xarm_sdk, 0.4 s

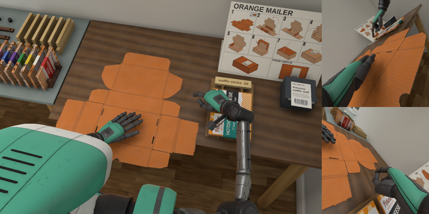R 597 -288 815, 21 20 -96, 72 63 29, 0, tips 33 78 94, 28 110 122, 6 41 64, -10 37 59, -22 37 54. L 437 6 742, 29 -19 -94, -76 55 -35, 29, tips 56 -104 74, 27 -144 97, 4 -153 102, -18 -145 97, -40 -123 85. Base. Camera -77 -252 1890, 51 11 -85, 20 -98 -1
right.set_servo_cartesian([596.7, -287.6, 815.0, 163.4, -0.4, 131.6])
right.set_gripper_position(0)
right.move_thumb(33.0, 77.9, 94.5)
right.move_index(28.3, 110.0, 121.6)
right.move_middle(5.7, 40.7, 63.7)
right.move_ring(-9.9, 37.4, 59.0)
right.move_little(-22.1, 37.1, 54.3)
left.set_servo_cartesian([436.8, 6.0, 741.8, -159.7, 0.6, -125.4])
left.set_gripper_position(260)
left.move_thumb(55.8, -104.0, 74.2)
left.move_index(27.0, -143.6, 96.5)
left.move_middle(4.1, -153.1, 102.4)
left.move_ring(-17.7, -144.7, 97.4)
left.move_little(-40.2, -123.0, 85.1)
base.move(0.0, 0.0, 0.0)

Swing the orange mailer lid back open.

right.set_servo_cartesian([621.2, -285.2, 814.3, 163.4, -0.3, 132.8])
right.move_thumb(33.1, 78.2, 94.9)
right.move_index(28.3, 110.0, 121.7)
right.move_middle(5.7, 40.7, 63.6)
right.move_ring(-10.0, 37.3, 59.1)
right.move_little(-21.9, 37.1, 54.3)
left.set_servo_cartesian([432.8, -29.8, 710.6, -156.5, 0.5, -126.8])
left.set_gripper_position(258)
left.move_index(27.1, -143.6, 96.5)
left.move_ring(-18.0, -145.2, 96.9)
left.move_little(-40.3, -123.0, 85.2)
base.move(-0.1, 0.1, 0.0)
